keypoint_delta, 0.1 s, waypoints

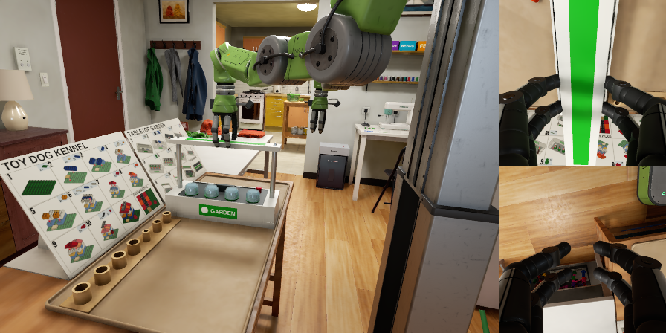R 324 213 1347, 0 100 0, -37 0 -93, 26, tips 18 -21 146, 18 21 146, -18 21 147, -18 -21 146. L -73 196 922, 1 100 1, -21 1 -98, 44, tips 18 29 146, 18 -31 146, -18 -31 146, -18 30 146. Base. Camera 453, 1 29 96, 100 -3 0

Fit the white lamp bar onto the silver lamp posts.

R500500500502499503499499495t500500500i500500500m500500500r500501500 L502505501499499512494500483t500473490i500539483m500539483r500463484 B500501500
